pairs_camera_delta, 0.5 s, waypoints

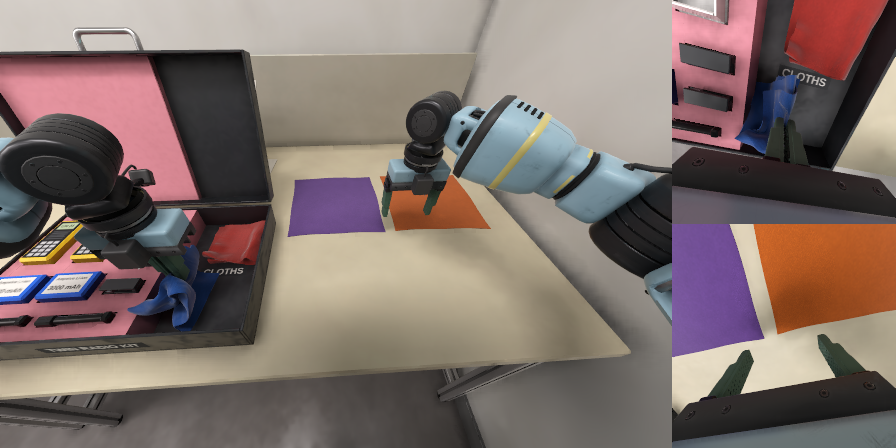R 165 -34 527, 0 70 71, 100 -4 4, 90. L -265 80 374, 0 70 72, 100 -5 5, 3. Base. Head 0 45. Camera 422, 0 -71 -71

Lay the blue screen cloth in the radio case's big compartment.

R: position x=+0 y=+0 z=+0 | L: position x=+30 y=+20 z=+24 rotation rx=+0.1 ry=+0.0 rz=+0.0 grip=+1 | base forward=+0 left=+0 turn_left=+0.0
